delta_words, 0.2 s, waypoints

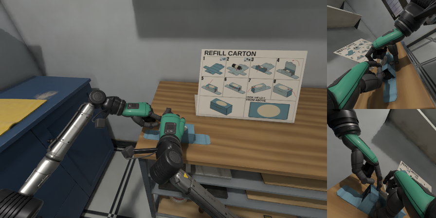R 13 368 369, 9 76 64, 10 -65 76, 34, tips 16 13 110, 15 81 111, 6 44 74, -10 40 66, -22 39 60. L -54 387 384, 37 93 5, -92 37 -12, 0, tips 33 -78 95, 28 -108 122, 6 -41 64, -10 -38 59, -22 -37 55. Base. Camera 427, -1 61 79, 100 2 0

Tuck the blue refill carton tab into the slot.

R right 1 up 5 away 1 tipaway 0 close 4t501504499i500500500m500500500r500500501l500500500 L right 1 down 5 near 2 tipleft 1t500499499i502508502m500500500r500500500l500500500 B500500500
